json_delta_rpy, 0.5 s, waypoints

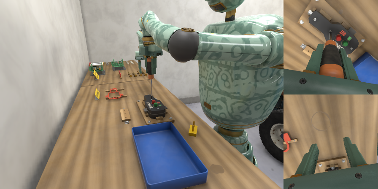R 400 -314 148, 0 0 -100, -100 -2 0, 50. L 426 -65 203, -1 0 -100, -46 89 1, 29. Base. Camera 611 670 375, -17 -92 -35, -98 20 -5

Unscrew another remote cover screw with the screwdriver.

{"right": {"position": {"x": -0.2, "y": 0.1, "z": 0.0}}, "left": {"position": {"x": 1.4, "y": -0.4, "z": -0.4}, "rotation": {"roll": 0.0, "pitch": 0.1, "yaw": -66.3}, "grip": 0.00}, "base": {"forward": 0.1, "left": -0.1, "turn_left": 0.0}}
